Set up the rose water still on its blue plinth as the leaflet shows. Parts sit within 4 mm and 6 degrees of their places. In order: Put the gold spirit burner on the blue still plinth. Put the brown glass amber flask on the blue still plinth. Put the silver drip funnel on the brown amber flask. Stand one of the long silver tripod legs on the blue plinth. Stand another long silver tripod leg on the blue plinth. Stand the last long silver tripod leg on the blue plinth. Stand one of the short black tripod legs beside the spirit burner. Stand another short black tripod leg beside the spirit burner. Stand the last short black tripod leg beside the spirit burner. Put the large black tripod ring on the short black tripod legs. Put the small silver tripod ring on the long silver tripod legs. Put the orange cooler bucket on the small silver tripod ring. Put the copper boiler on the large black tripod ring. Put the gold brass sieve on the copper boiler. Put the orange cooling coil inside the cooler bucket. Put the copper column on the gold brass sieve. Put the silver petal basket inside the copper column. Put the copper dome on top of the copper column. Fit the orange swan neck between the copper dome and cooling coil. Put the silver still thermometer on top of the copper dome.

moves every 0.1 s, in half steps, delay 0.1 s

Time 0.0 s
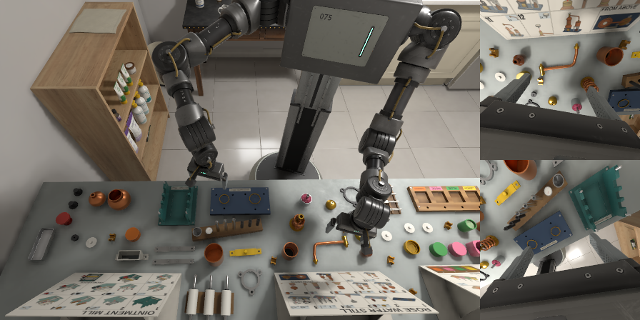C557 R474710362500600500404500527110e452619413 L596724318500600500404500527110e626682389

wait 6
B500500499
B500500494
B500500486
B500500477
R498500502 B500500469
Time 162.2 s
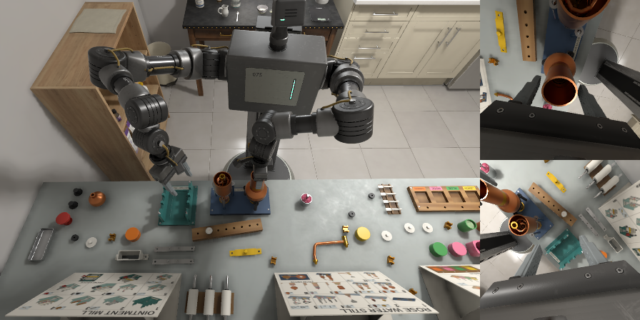C557 R454689349523596487452500413073e404620410 L521719372499600500498500600072e577625366

R440528515500512500500 L512450500500500500497
R415538520500516500500 L534446500
R401546522500520500495 L561466500e562468502
R396548523500522500500 L583504496500502500491e576492491
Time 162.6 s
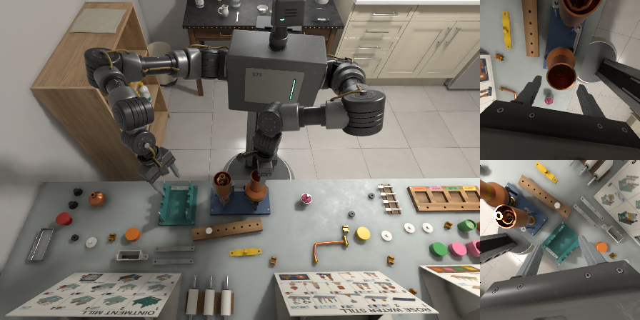C557 R440696352522596485443500418065e398625416 L525709372499600500498500600069e582620367

R396550523502522502496 L597534496500502498484e583516482
R397548521500522502500 L601548497502502498500e585530480
R397548521500522500497 L599550496502502500493e584532486
R394548523500522500500 L597550498500502500500
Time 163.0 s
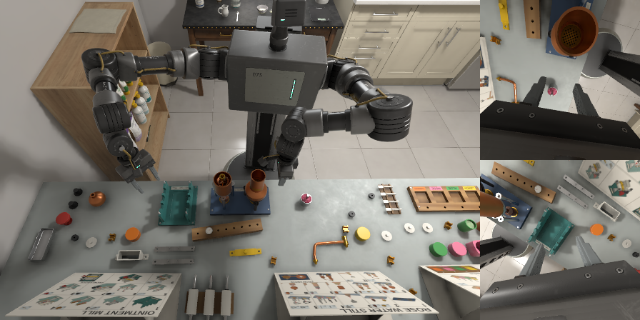C557 R419706357519596482431500428058e388633426 L545716371499600500499500600047e598621364

R394550525500522502497 L597550500500502500493
R394550523500522502500 L597552498
R398548523500522502497e484526534 L593558498500502498492
R396548523500520502500e489518527 L585566497
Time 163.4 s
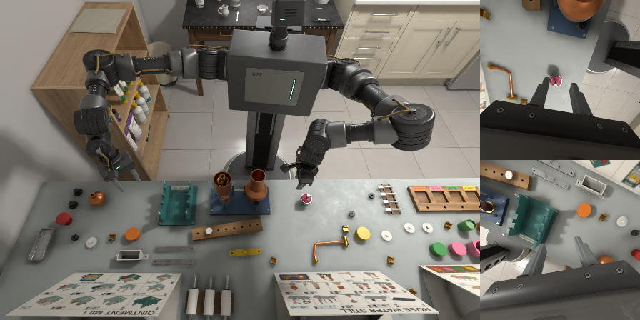C557 R397716362516596479420500439052e383641436 L565727371499600500501500600033e617629363

R396548523500520500497 L569572499
R394548523500522500500 L548576500
R394550523500522502496 L528568500
R395550521500522502500 L512550500e507536495
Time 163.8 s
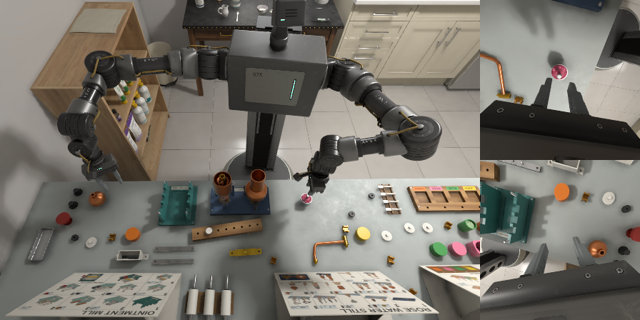C557 R375726366513596477412501452045e380646441 L577742370500600500501500600031e629641363

R397550521500524502496e499530490 L504530499e496518498
R397552521500526500500
R403556518500526500500
R414558511500520502500
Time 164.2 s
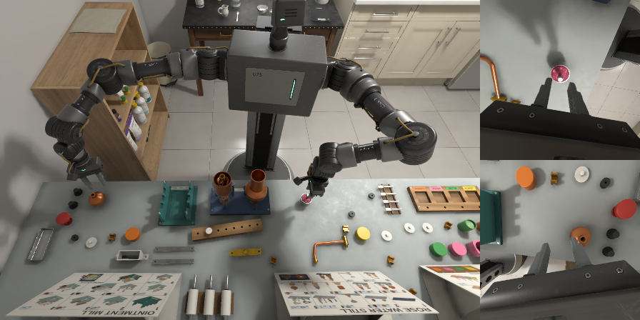C557 R353737371509597476405501468041e380652439 L578748370500600500501500600031e630647362

R435554508500512502500 L500500500
R464542501500506502500
R484526496
R496512498
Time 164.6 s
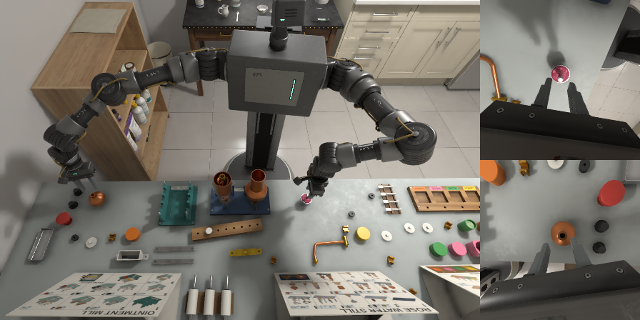C557 R342747372507597475403500476041e383659430 L578748370500600500501500600031e629647362

hold
hold
hold
hold
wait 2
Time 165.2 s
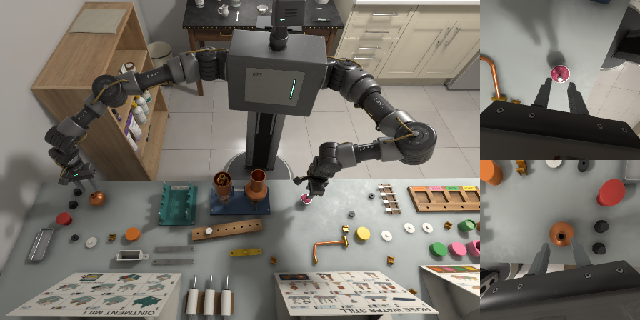C557 R342748372506597475403500476041e384661429 L578748370500600500501500600031e629647362

R500498498
hold
hold
hold
L502514500
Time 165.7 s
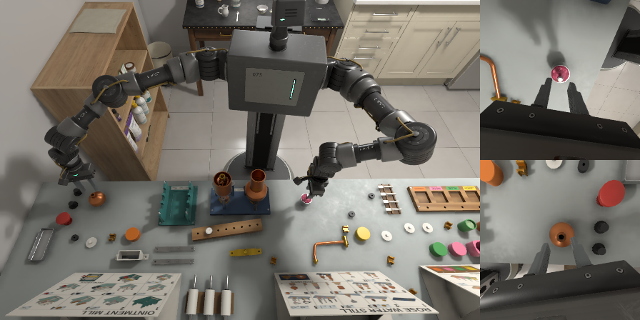C557 R342748372506597475403500476041e384661429 L578748370500600500501500600031e629647362

L504530500
L504538502
L500536500
L500528500
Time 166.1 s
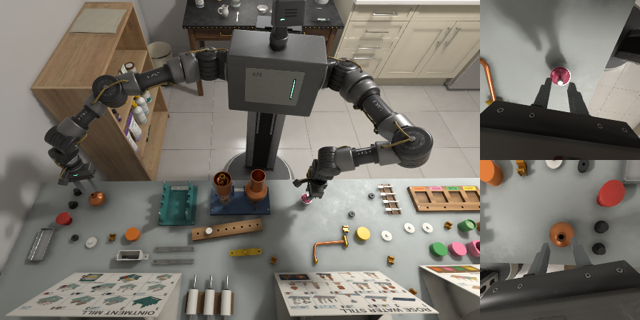C557 R342748372506597475403500476041e384661429 L579753370500600500501500600031e629651362

L500520500
L500510500
L500504500
hold
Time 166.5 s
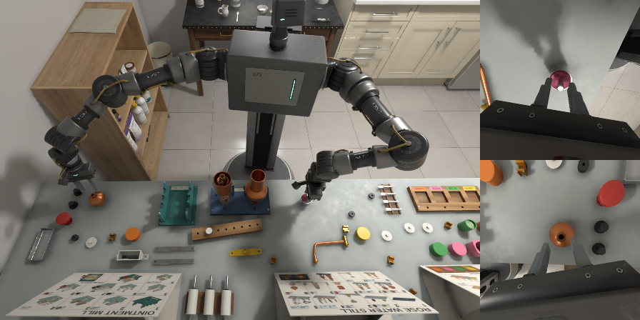C557 R341748372506597475403500476041e384661429 L579757370500600500501500600031e629655361

L502500502500500500469
hold
L500500500
hold
L500500500
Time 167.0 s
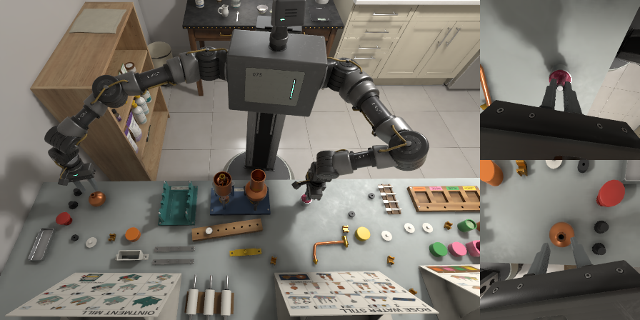C557 R341748372506597475403500476041e384661429 L579757370500600500501500600013e629655361

hold
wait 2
L500478500
L498452500
L488422500e498434504
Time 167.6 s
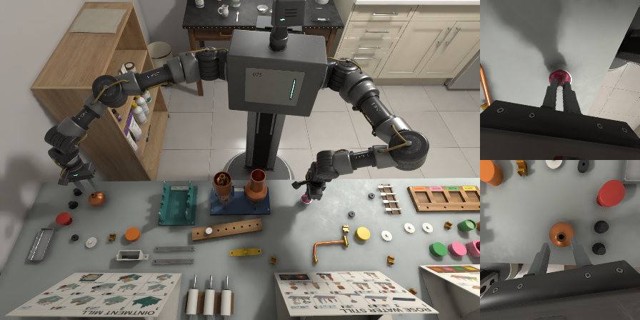C557 R342748372506597475403500476041e384661429 L579756370500600500501500600013e629654362

L478404501e485418506
L468396502e477412507
L460398501500498500500e470416510
L451402502e464418512
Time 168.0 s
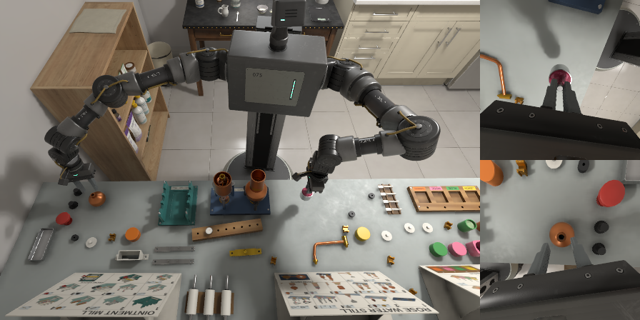C557 R341748372506597475403500476041e384661429 L575738370500600500501500600013e627639363

R502500500 L447406501
L439406500
L435408502
L431414501500498500500
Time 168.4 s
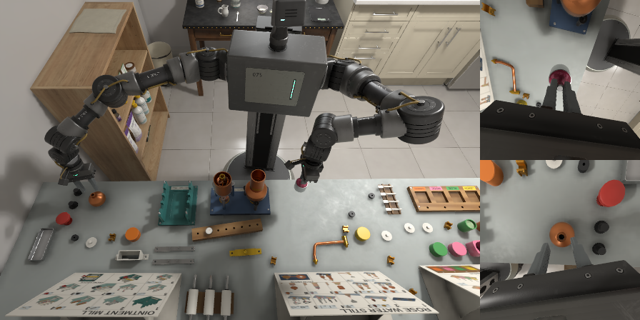C557 R342748372506597475403500476041e384661429 L564717371500600500500500600013e619623366

L427418503
L421426502e433446522
L413434503e427452523
L405446502500498500500e417466520
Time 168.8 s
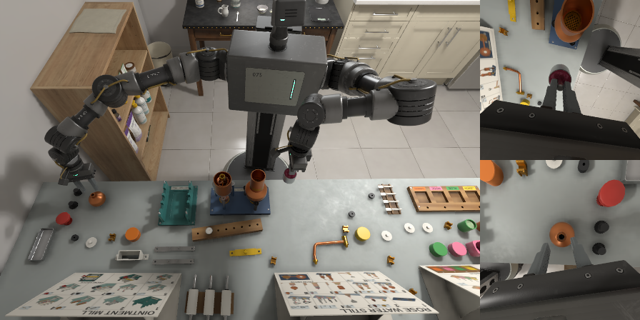C557 R342748372506597475403500476041e384661429 L549700371500600500500500600013e607610370

L399460501e409478517
L405480502e411490515
L417496502e422502510
L443512501e447512503
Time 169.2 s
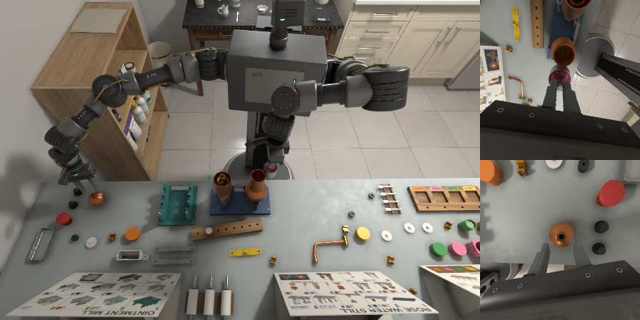C557 R342748372506597475403500476041e384661429 L529692371501600500499500600013e589605374

L472522500500498502500e472514497
L492518501e491510495
L500506500
hold
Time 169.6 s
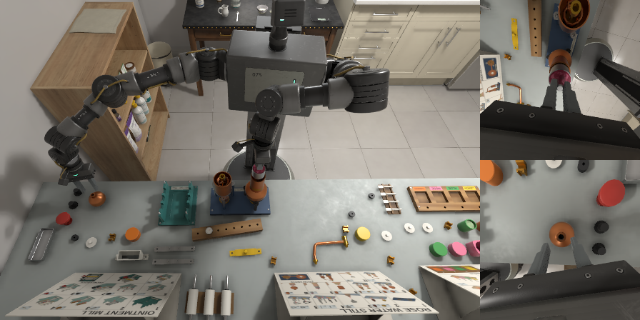C557 R341748372506597475403500476041e384661429 L520695372500600500498500600013e581607374

hold
hold
L502508500
L502516500
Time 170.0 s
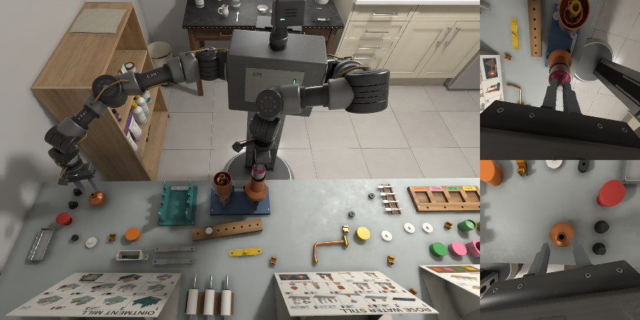C557 R342748372506597475403500476041e384661429 L521695372500600500498500600013e581607374

L502518500
L500516500
L500514500
L502512500
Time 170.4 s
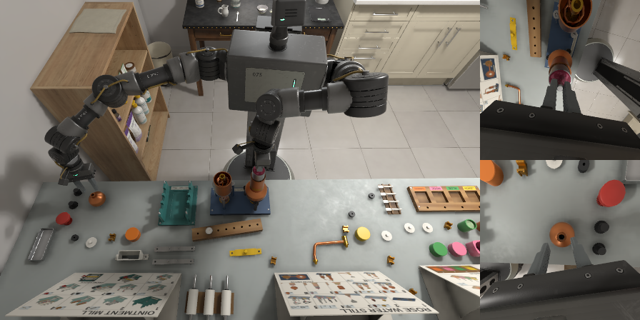C557 R342748372506597475403500476041e384661429 L521698372500600500498500600013e580610372

L502506500
hold
hold
R499514496 L500520502
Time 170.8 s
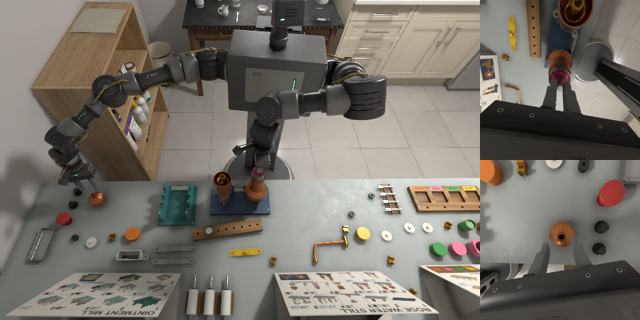C557 R342748372506597475403500476041e384661429 L521700372500600500498500600013e580611372

R497528490 L500540502
R498534488 L500550500
R500532488 L500546498
R501526494 L500536498
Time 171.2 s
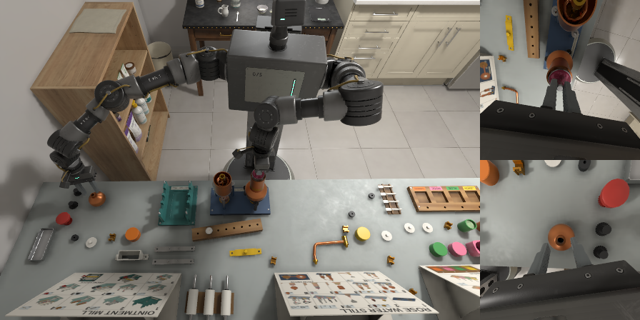C557 R341753370506597475403500475041e386664425 L521706372500600500498500600013e579615370

R502518496 L500522502
R502510500 L502510502
hold
R500500500
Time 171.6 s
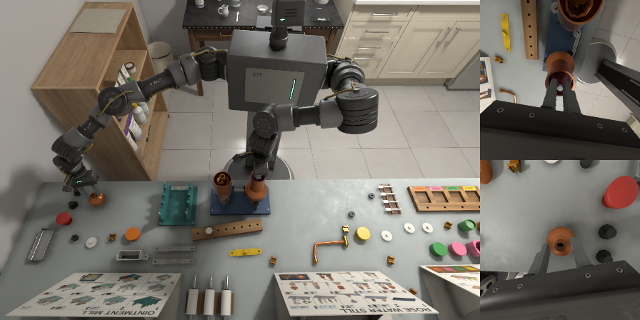C557 R341757369506597475403500476041e387668423 L521712372500600500498500600013e578619368

R500500500500500500460
hold
hold
R500498500
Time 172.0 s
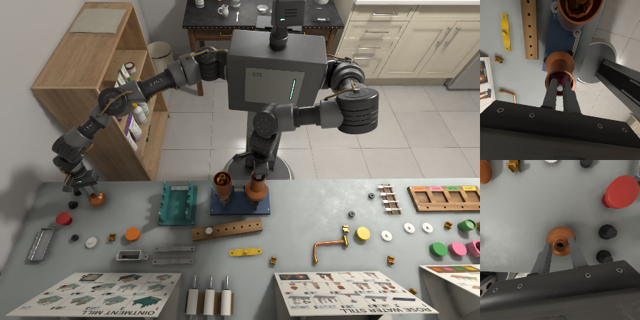C557 R341757369506597475403500476026e387668423 L521712372500600500498500600013e578619368

hold
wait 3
L500502500500500498516
hold
hold
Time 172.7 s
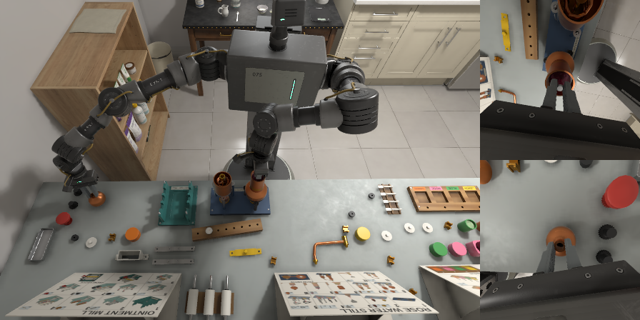C557 R341757369506597475403500476020e387668423 L521712372500600500498500600013e578619368

hold
hold
hold
R504486500 L502486500
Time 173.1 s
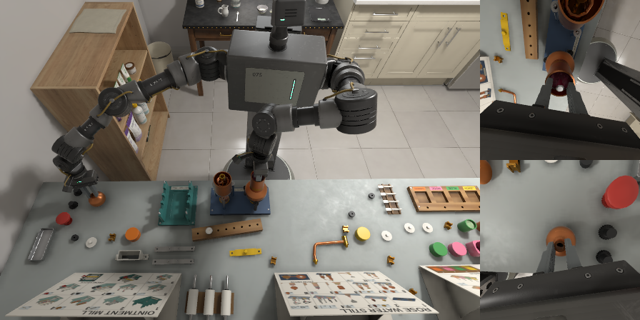C557 R341757369506597475403500476020e387668423 L521712372501600500498500600029e577619368

R508464499500498500500 L502462500
R528442500500496500500 L515444492500500504500
R558426503500492500500 L541440479499500506500e562458508
R584422503500486500500 L569462464499498508500e587474499
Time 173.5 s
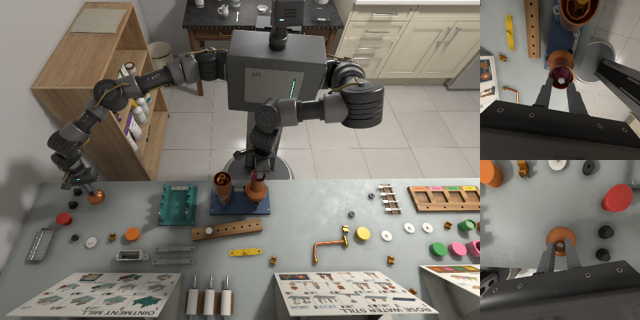C557 R343751369506597475403500474020e385663427 L521706371500600500498500600029e580615369

R597426500500480500500e478452562 L584502454501498510500e600504486
R601434499500476498500e484462550 L589536449501498510500
R603440499500478498500 L587554446501500508500
R601444501500480498500 L583560450499500506500
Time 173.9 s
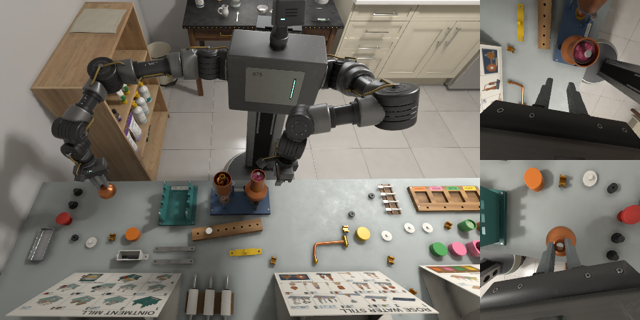C557 R362736369509597476407499462020e380652440 L537704362493600500497500600029e600614367

R602444503500480498500 L584562454499500506500
R604444503500480498500 L584560456499498506500
R607444501502482498500 L584560454499498506500
R607444499502482498500e505476489 L585562452499498508503
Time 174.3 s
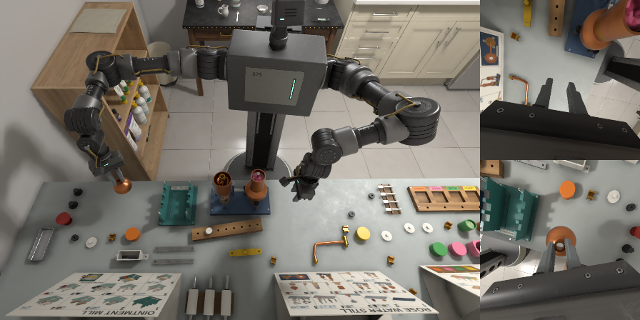C557 R385723370512597477414499448020e379649446 L556718351488599500496500600029e618625364

R605444499502482498500e508468483 L585562450499498508500
R605446501502482498500e509470479 L585560452499500506500
R609446502500482498500e513460473 L585560452497500506500
R609450502500480498500e518454468 L584560454497498506500
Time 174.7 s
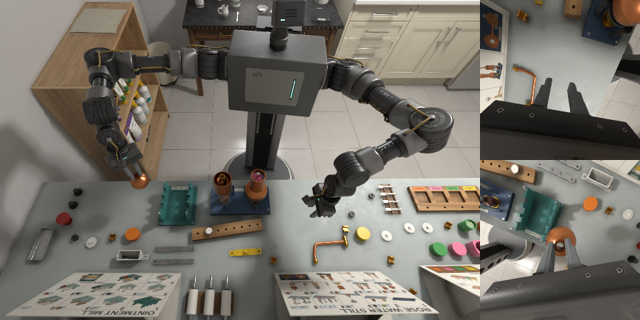C557 R407712370515597479422499438020e380644443 L574731341483599500496499600032e634636366

R611454500502480498500e521452462 L585562452499498508500
R613458500502482498500e528448455 L583562452499498508500
R613460500502482498500e532444454 L578564453499498508500
R613464502500482498500 L572566457499498508500
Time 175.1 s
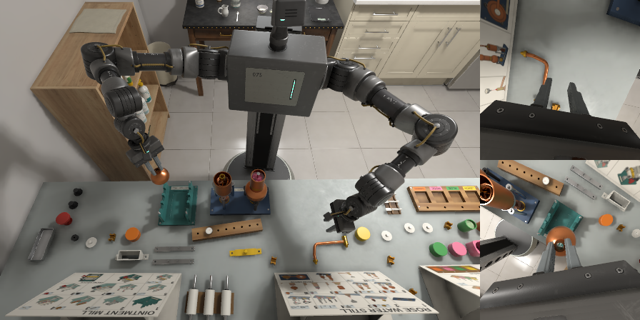C557 R429702370518597482430499428020e384634436 L591744331478598499495500600032e646645369

R613466502500482498500 L563566462
R615470500502482498500 L546560472498500504500e510550503
R617472501502482498500 L522546483e504542499
R619476501500480498500 L509530491
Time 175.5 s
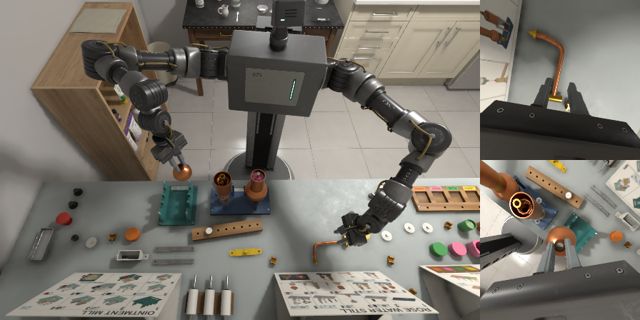C557 R449696370520597484439499421020e392625425 L602756325474597499495500600032e649656370

R617478503500480498500e562458437
R615482502502482498500e571462436
R617480503500482498500e576466437
R617482501500482498500e580470440
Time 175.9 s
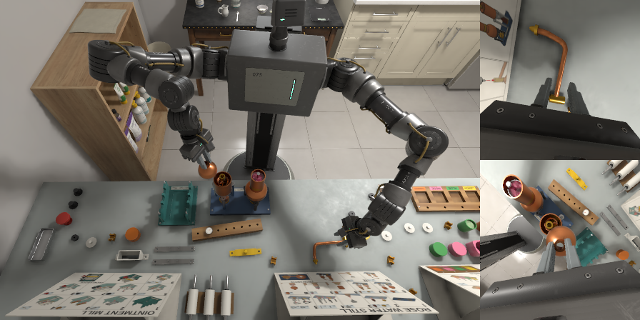C557 R473692370522597487450500413020e406616411 L603760324474597498495500600032e649659370

R617482501500480500500e586470442 L500500500
R615486502500478500500e591474447
R615488502500476498500e593480451
R611494502500478498500
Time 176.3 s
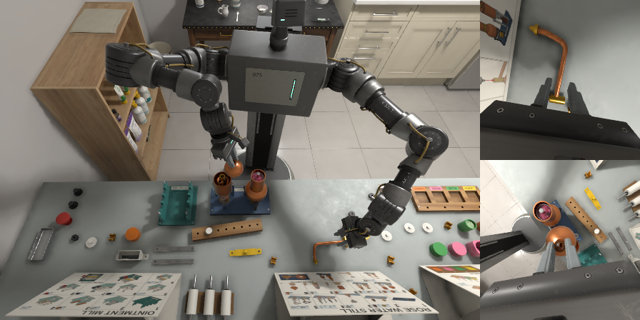C557 R500688371524597491465500406020e424610399 L603760324474597498494500600032e649659370

R603500501500484498500
R580508502500490500500
R552516501
R526516501
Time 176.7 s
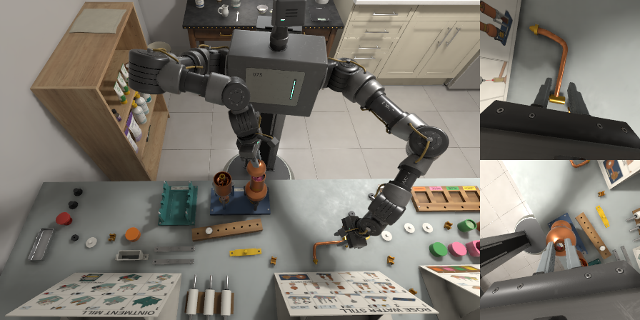C557 R520689371524597494475500403020e442608391 L603760324474597498494500600032e649659370

R506508501498498498500
hold
R498498502500500500500
hold
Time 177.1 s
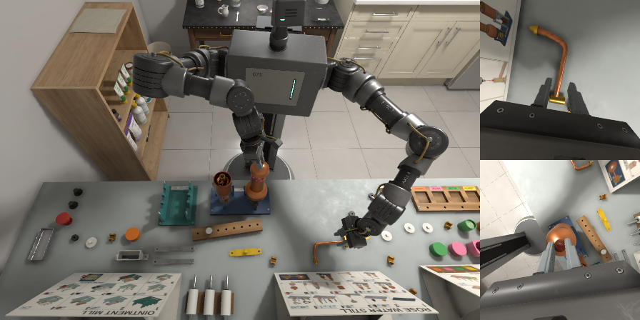C557 R521690371525597494476500403020e444610389 L603760324474597498495500600032e649659370

hold
hold
hold
hold
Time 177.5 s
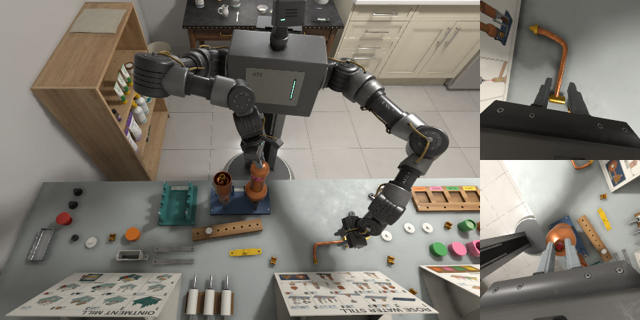C557 R522690371525597494476500403020e445609389 L603760324474597498494500600032e649659370

R500500500
R500500500
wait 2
R498510504
R495518505 L500502500
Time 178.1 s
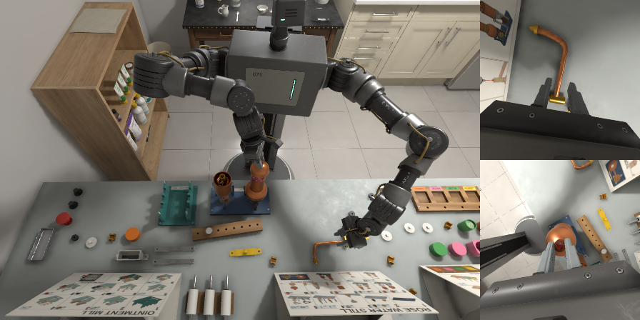C557 R521691371525597494476500403020e445610389 L603760324474597498494500600032e649659370

R498522504 L496518500500498500500
R498522502 L492534501502496500500
R500524500 L490542501
R500524500e501510494 L492542499
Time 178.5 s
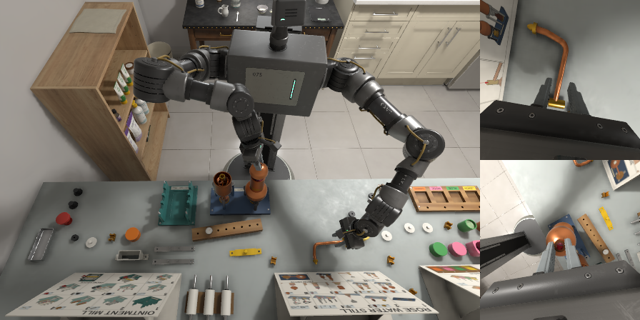C557 R521695372525597494476500403020e444612387 L602764324474597499493500600032e648661370

R500522500e501510494 L492534499
R500518502e501510494 L494524501
R500510502e499506496 L496512501
Re498502500
